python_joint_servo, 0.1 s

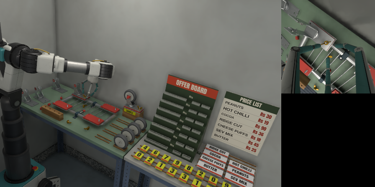R joints 82 46 -102 83 -78 62 -63, 551 -141 77, -3 29 -96, 9 -95 -29, 60, tips 0 -37 200, 31 18 200, -32 18 200. Torso joints 421. Base. Camera -736 -1220 981, 81 38 -45, 49 -86 13
arm.servo_j([1.424, 0.807, -1.779, 1.451, -1.368, 1.091, -1.108])
arm.gripper.move(0.060)
arm.move_thumb(0.000, -0.037, 0.200)
arm.move_index(0.031, 0.018, 0.200)
arm.move_middle(-0.032, 0.018, 0.200)
torso.move(0.421)
base.move(0.000, 0.000, 0.000)

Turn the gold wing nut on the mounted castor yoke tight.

arm.servo_j([1.441, 0.788, -1.780, 1.450, -1.387, 1.118, -1.181])
arm.gripper.move(0.047)
arm.move_thumb(0.000, -0.030, 0.200)
arm.move_index(0.024, 0.014, 0.200)
arm.move_middle(-0.024, 0.014, 0.199)
